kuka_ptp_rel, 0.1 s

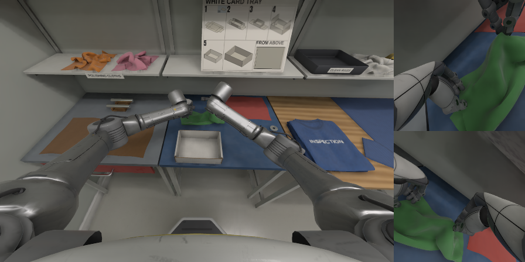R joints 48 22 -44 85 17 -77 55, 768 -103 88, 6 0 -100, 100 -3 6, 0, tips 17 42 135, 18 56 136, 7 48 68, -11 47 60. L joints 59 25 -67 70 37 -52 49, 792 54 17, 1 0 -100, -96 29 -1, 20, tips 14 -26 134, 25 -64 135, 6 -61 135, -12 -61 132. Torso joints 716. Base. Head 0 50. Camera 133 0 630, 64 0 -77, 0 -100 0

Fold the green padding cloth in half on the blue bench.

L: GRIP(10.8)
L: SET_thumb({thumb_x 0.2, thumb_y -1.1, thumb_z 0.0})
L: SET_index({index_x 0.0, index_y 1.5, index_z 0.0})
L: SET_middle({middle_x 0.0, middle_y 2.1, middle_z 0.3})
L: SET_ring({ring_x 0.0, ring_y 1.9, ring_z 0.0})
